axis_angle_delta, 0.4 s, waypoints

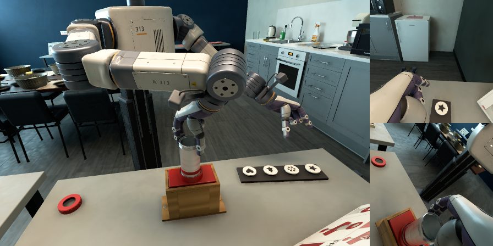R 554 -183 228, 0 0 -100, -100 7 0, 61, tips 15 9 125, 24 85 126, 6 85 125, -10 40 66, -21 39 60. L 686 191 168, 58 -16 -80, -26 -97 0, 72, tips 15 12 123, 15 -106 124, 6 -43 74, -10 -40 66, -21 -39 60. Base. Camera 874 -459 509, -69 56 -46, 66 75 -6

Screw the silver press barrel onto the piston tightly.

right position: 0.0 0.0 0.0; rotation: 0.00 0.00 1.00 29.4; gripper: 5.1; thumb: 0.0 0.5 0.0; index: 0.0 -0.5 0.0; middle: 0.0 -0.7 0.0; ring: 0.0 0.0 0.0; little: 0.0 0.0 0.0
left position: 0.0 0.0 0.0; gripper: 7.1; thumb: 0.0 0.0 0.0; index: 0.0 0.0 0.0; middle: 0.0 0.0 0.0; ring: 0.0 0.0 0.0; little: 0.1 0.0 0.0
base: 0.0 0.0 0.0
